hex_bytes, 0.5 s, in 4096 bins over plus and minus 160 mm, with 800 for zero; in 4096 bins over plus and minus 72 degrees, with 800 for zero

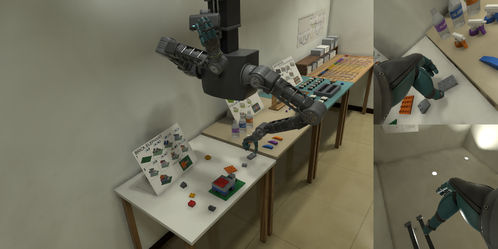R 36 161 1271, -37 -91 20, 10 -25 -96, 96, tips 15 -12 123, 21 106 124, 4 106 125, -13 107 122. L 320 1035 1618, 1 100 0, 65 0 -76, 52, tips 15 -13 124, 24 -80 125, 6 -81 125, -10 -41 66. Base. Camera 1862, -5 44 90, 99 11 0

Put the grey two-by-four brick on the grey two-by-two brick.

80080080080080080000080080080080080080080080080080080080087F7E1858800800800749800800800800800800800800800800800800800800800
